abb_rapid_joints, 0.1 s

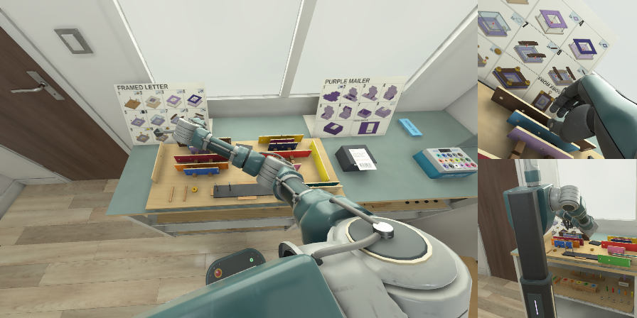R joints 45 10 -53 80 -2 -79 64, 665 11 907, 19 -2 -98, 95 -24 19, 9, tips 15 35 124, 21 59 125, 4 58 125, -12 59 122, -28 62 109. Torso joints 755. Base. Head -18 56. Camera 122 -24 1465, 53 -17 -83, -31 -95 0
MoveAbsJ [45.2,9.5,-52.8,80.3,-1.7,-78.9,64.0], vmax, fine, tool0;
g_MoveTo 8.7;
Set_thumb [15.0,35.1,124.0];
Set_index [20.8,59.0,125.5];
Set_middle [4.0,58.5,125.1];
Set_ring [-12.5,59.2,121.9];
Set_little [-27.8,61.7,109.3];
Set_torso [755.4];
Set_base [0.0,0.0,0.0];
Set_head [-18.3,56.0];

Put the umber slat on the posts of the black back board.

MoveAbsJ [45.1,8.8,-52.8,74.7,-3.2,-73.6,65.2], vmax, fine, tool0;
Set_thumb [15.1,35.1,124.0];
Set_index [20.8,59.2,125.6];
Set_middle [4.0,58.0,125.8];
Set_ring [-12.5,58.9,121.9];
Set_little [-27.8,61.9,109.4];
Set_base [0.0,-0.1,0.0];
